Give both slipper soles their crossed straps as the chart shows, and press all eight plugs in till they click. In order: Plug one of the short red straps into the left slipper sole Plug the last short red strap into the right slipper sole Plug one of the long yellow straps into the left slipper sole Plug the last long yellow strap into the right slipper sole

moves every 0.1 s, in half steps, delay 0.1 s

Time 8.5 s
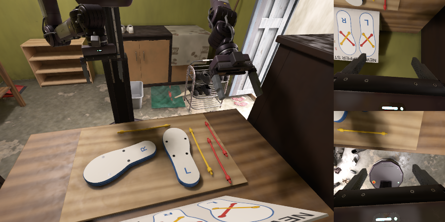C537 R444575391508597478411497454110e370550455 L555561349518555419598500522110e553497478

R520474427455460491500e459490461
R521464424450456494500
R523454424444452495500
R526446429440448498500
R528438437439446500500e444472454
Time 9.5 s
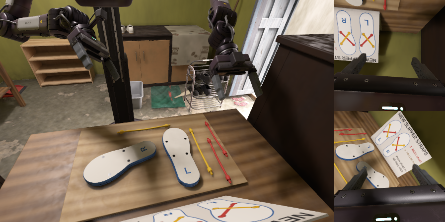C537 R458548360560543432475429434110e341535433 L555561349518555419598500522110e553497478

R509438513440452506500e449450472
R504446522444456507500e454448473
R497452527448460506500e459452480
R494458530454464505500e464456485
R490466531460468504500e471462488
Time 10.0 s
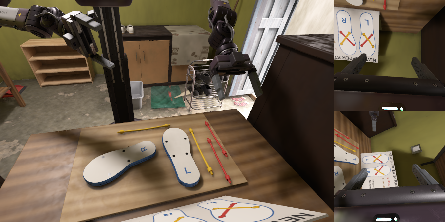C537 R460533365584514448501403476110e328522427 L555561349518555419598500522110e553497478

R490470529465472501500e476466491
R489478527472478502500e482472493
R488482521476484501500e487478497
R491488516484488501500
R494492509492492500500
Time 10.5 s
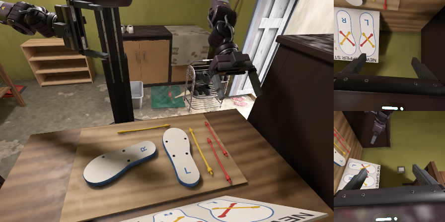C537 R457526372594503465505400505110e322514426 L555561349518555419598500522110e553497478

R497496505496496499500
hold
hold
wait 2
R496498503
R495496505
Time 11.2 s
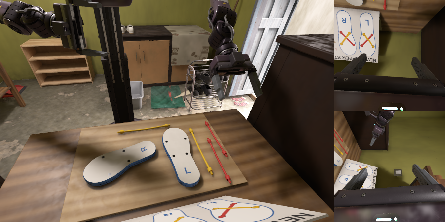C537 R457526372595502467505400508110e322514426 L555561349518555419598500522110e553497478

hold
hold
R498500502
R498504502 L498502502
R498514502e503516495 L498512502e498516492
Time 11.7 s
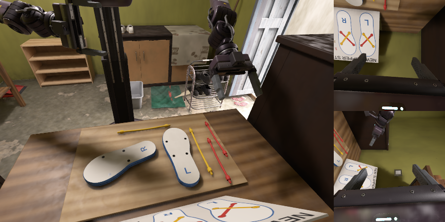C537 R457526373595502467505400508110e322513426 L555562349519555419597500522110e553497478

R498526502e503530495 L498526502e499530494
R498534500e504540497 L498534502e499540494
R498542500e504544499 L498542500e496544493
R498550502e504546499 L498548500e496548491
R498546502e504546499 L498544502e496546493
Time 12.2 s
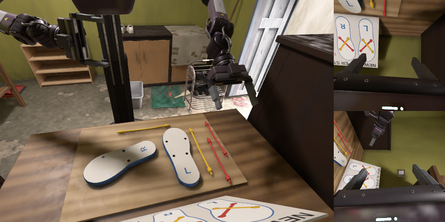C537 R457537373595502468505400508110e322524426 L555573349518555419598500522110e552507478

R498538502e504542499 L498538502e499542494
R498536502e504540497 L498536502e497540495
R498536502e502540498 L498534502e499540494
R498536502e502542498 L500536502e499542494
R498538502e502542498 L500538502e499544494
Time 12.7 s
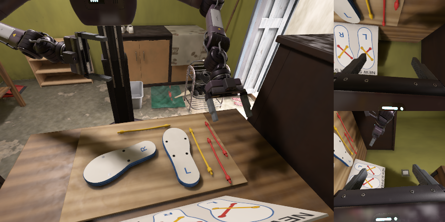C537 R457549373595502467505400508110e322535426 L555585349519555419597500522110e552518478

R498538500e502542498 L498538502e497544495
R498538500e502542500 L498536502e497542495
R498538502e502540500 L498536502e499540494
R498538502e502540498 L498536502e499540494
R498536502e502540498 L498536500e499542494
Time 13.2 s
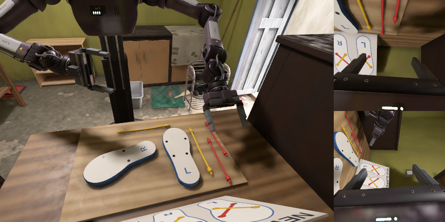C537 R457559372595502467505400508110e322546426 L555595349518555419598500522110e552530478

R498538502e502542500 L498536502e497542495
R498536502e502540500 L498534502e499540494
R498530502e502538498 L498530502e499538496
R498520502e499532496 L498520502e500532498
Re501518496
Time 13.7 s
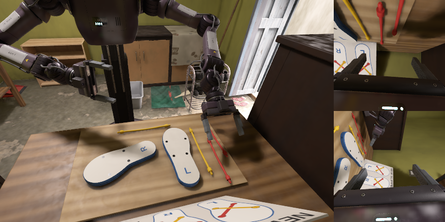C537 R457568373595502467505400508110e322556426 L555604349518555419597500522110e553540478

hold
R496500503
hold
hold
R507508496493498497460 L501516496500500500460
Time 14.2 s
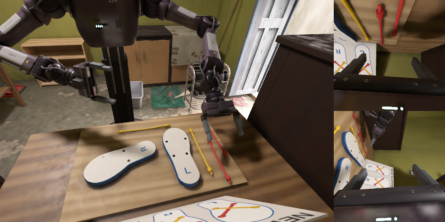C537 R457569373595501468504400509110e322557426 L555605349519555419597500522110e553540478

R514516491487496497460 L504530491500500500460
R516512489487496495460 L507536493500500500460
R515506493489496494500 L510532498
R508502498493498497500 L507524503500500498460
R502500502498500498460 L501514504500500500460
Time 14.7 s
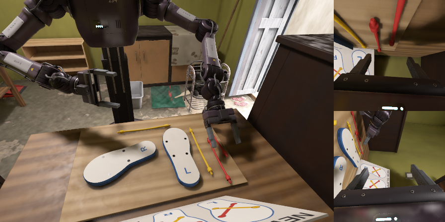C537 R461571370596495471500402518087e327561424 L558613348519555419598500522072e551544475

R498498502498500500460 L498506502500500500460
R496498503500500500463 L498500502500500500470
R498498500
R498500500 L498498502
hold
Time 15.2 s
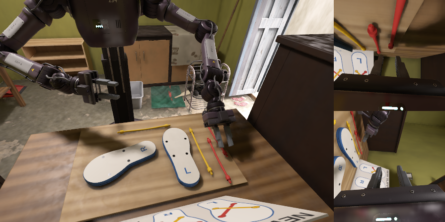C537 R461571370595495471500402518036e327561424 L557614348518555419598500522028e550544475

hold
L500514502
L500530502498498498494
L500532502
L498524500
L498518502500500500504
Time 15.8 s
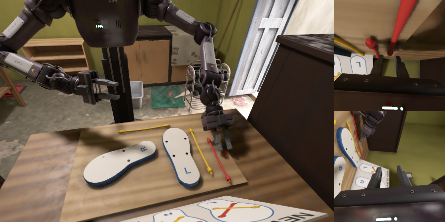C537 R461571370595495471500402518036e327561424 L558620348519555419597500523028e548547473

L498510502
hold
L498502500
hold
hold
